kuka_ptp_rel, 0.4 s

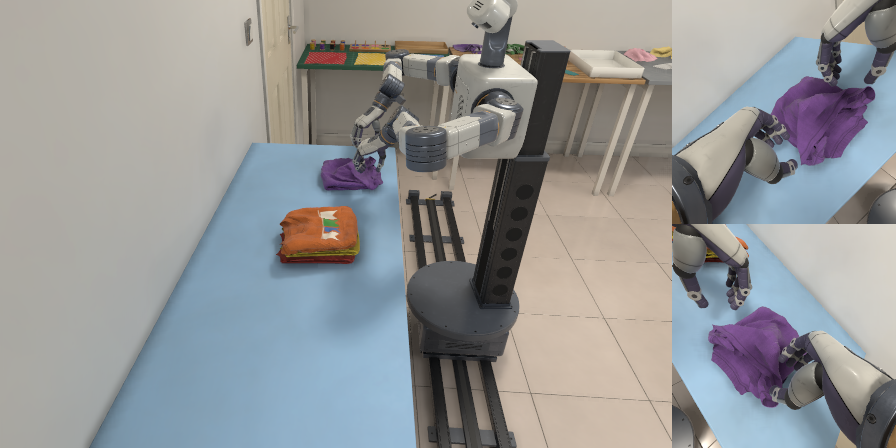R joints 79 57 -87 140 51 -68 70, 409 -108 95, -5 13 -99, 93 37 0, 39, tips 14 20 124, 21 74 125, 4 74 125, -13 75 122, -27 77 110. L joints 95 46 -104 138 49 -65 85, 411 61 95, -5 -13 -99, -93 37 0, 33, tips 14 -23 124, 21 -71 126, 4 -71 126, -13 -72 122, -28 -73 109. Torso joints 603. Base. Camera 552 1505 816, -2 -84 -55, -100 1 1

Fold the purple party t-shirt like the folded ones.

R: PTP_REL {A1 -1.39, A2 0.95, A3 -0.26, A4 0.75, A5 -2.89, A6 1.15, A7 1.16}
R: GRIP(50.0)
R: SET_thumb({thumb_x 0.8, thumb_y -6.6, thumb_z 0.0})
R: SET_index({index_x 0.0, index_y 5.9, index_z 0.0})
R: SET_middle({middle_x 0.0, middle_y 5.9, middle_z 0.0})
R: SET_ring({ring_x 0.0, ring_y 5.9, ring_z 0.0})
R: SET_little({little_x -0.1, little_y 5.8, little_z 0.0})
L: PTP_REL {A1 -1.52, A2 -0.65, A3 0.00, A4 0.38, A5 -3.30, A6 -0.46, A7 2.28}
L: GRIP(43.0)
L: SET_thumb({thumb_x 0.9, thumb_y 5.8, thumb_z 0.0})
L: SET_index({index_x 0.1, index_y -5.6, index_z 0.0})
L: SET_middle({middle_x 0.0, middle_y -4.9, middle_z 0.0})
L: SET_ring({ring_x 0.0, ring_y -4.9, ring_z 0.0})
L: SET_little({little_x 0.0, little_y -5.8, little_z 0.0})
